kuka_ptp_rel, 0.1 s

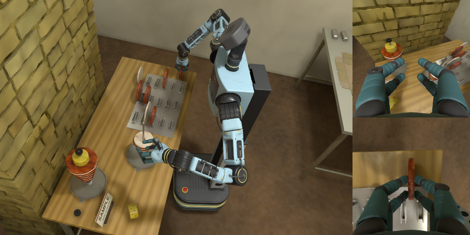R joints 65 101 -114 112 57 -52 -139, 228 -528 94, -6 -24 -97, -97 23 1, 7, tips 19 -11 131, 19 12 131, -19 11 131, -19 -12 131. L joints -19 51 48 120 97 -73 60, 451 385 441, 72 -49 -48, -57 -83 0, 26, tips 19 21 131, 19 -21 131, -19 -21 131, -19 21 131. Torso joints 851. Base. Camera 421 1056 1531, -8 -61 -78, -99 0 10

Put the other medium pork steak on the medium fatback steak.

R: PTP_REL {A1 0.11, A2 0.68, A3 0.53, A4 0.59, A5 0.28, A6 -0.57, A7 -0.50}
R: GRIP(0.0)
L: GRIP(25.6)
